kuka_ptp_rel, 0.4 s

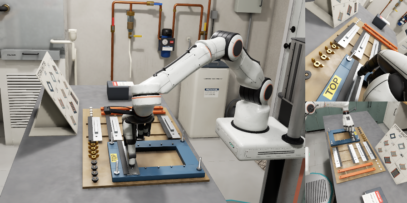R joints -35 46 65 -67 111 94, 645 256 53, 2 0 -100, 0 -100 0, 86, tips 20 -5 177, 21 141 179, 9 63 89, -14 61 80, -31 59 72. Torso joints 475. Base. Camera 795 1361 645, -19 -92 -34, -98 18 5

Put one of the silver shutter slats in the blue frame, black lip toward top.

PTP_REL {A1 1.16, A2 -1.68, A3 0.15, A4 -1.00, A5 1.08, A6 -2.26}
GRIP(99.2)
SET_thumb({thumb_x 1.0, thumb_y -9.5, thumb_z -1.9})
SET_index({index_x 0.6, index_y 4.9, index_z -1.0})
SET_middle({middle_x 0.0, middle_y -0.8, middle_z 11.2})
SET_ring({ring_x 0.3, ring_y -4.5, ring_z 7.4})
SET_little({little_x -0.5, little_y -2.2, little_z 6.4})
